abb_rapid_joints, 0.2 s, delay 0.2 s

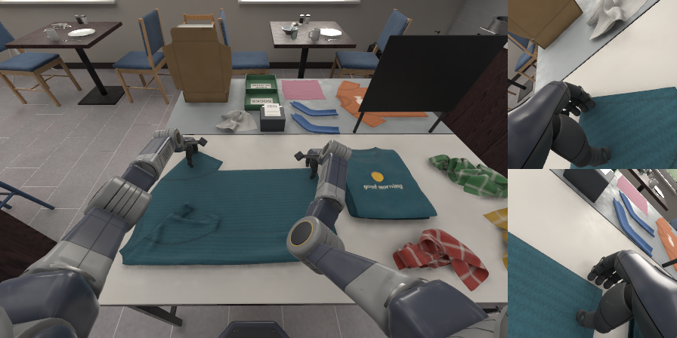R joints -17 51 53 50 -22 -52 -27, 687 -231 823, 1 0 -100, 100 0 1, 49, tips 15 15 125, 21 78 126, 4 79 126, -13 80 122, -28 82 110. L joints 10 67 -47 9 48 -35 -6, 758 260 822, 2 0 -100, -100 0 -2, 66, tips 14 -6 124, 21 -87 125, 4 -87 125, -12 -88 122, -28 -90 109. Torso joints 609. Base. Head 0 48. Camera 114 0 1469, 67 0 -74, 0 -100 0
T_ROB_R: MoveAbsJ [-17.0,50.7,52.9,49.9,-22.2,-52.0,-26.7], vmax, fine, tool0;
T_ROB_R: g_MoveTo 49.1;
T_ROB_R: Set_thumb [15.1,14.8,124.6];
T_ROB_R: Set_index [21.4,78.4,125.8];
T_ROB_R: Set_middle [3.7,79.5,125.7];
T_ROB_R: Set_ring [-12.6,79.7,121.7];
T_ROB_R: Set_little [-27.8,81.7,109.5];
T_ROB_L: MoveAbsJ [10.0,67.3,-46.8,8.7,48.3,-35.1,-5.6], vmax, fine, tool0;
T_ROB_L: g_MoveTo 66.5;
T_ROB_L: Set_thumb [14.5,-6.0,124.3];
T_ROB_L: Set_index [21.0,-87.5,125.4];
T_ROB_L: Set_middle [4.0,-87.5,125.2];
T_ROB_L: Set_ring [-12.5,-87.9,122.0];
T_ROB_L: Set_little [-27.8,-90.0,109.0];
Set_torso [609.4];
Set_base [0.0,0.0,0.0];
Set_head [-0.1,47.9];

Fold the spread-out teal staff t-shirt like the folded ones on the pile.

T_ROB_R: Set_thumb [15.3,15.2,124.5];
T_ROB_R: Set_index [21.3,78.6,125.8];
T_ROB_R: Set_middle [3.8,79.6,125.6];
T_ROB_R: Set_ring [-12.6,79.9,121.7];
T_ROB_R: Set_little [-27.8,81.9,109.5];
T_ROB_L: MoveAbsJ [10.9,66.8,-47.3,10.6,47.5,-35.8,-4.4], vmax, fine, tool0;
T_ROB_L: g_MoveTo 66.8;
T_ROB_L: Set_thumb [14.6,-6.6,124.2];
T_ROB_L: Set_index [21.0,-87.3,125.3];
T_ROB_L: Set_middle [4.1,-87.3,125.2];
T_ROB_L: Set_ring [-12.4,-87.8,121.9];
T_ROB_L: Set_little [-27.8,-89.6,109.5];
Set_base [-0.1,-0.1,0.0];
